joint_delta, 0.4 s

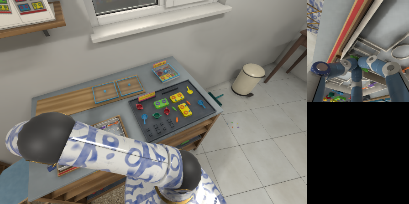R joints -62 48 -12 94 -9 54 60, 377 315 64, 8 -37 -93, 100 0 8, 4, tips 0 -10 144, 9 4 146, -9 3 146. Torso joints 514. Base. Camera 7 118 781, 55 -27 -79, -44 -90 0

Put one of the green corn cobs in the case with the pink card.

R500519503499502482504496t500500500i496500498m505499498
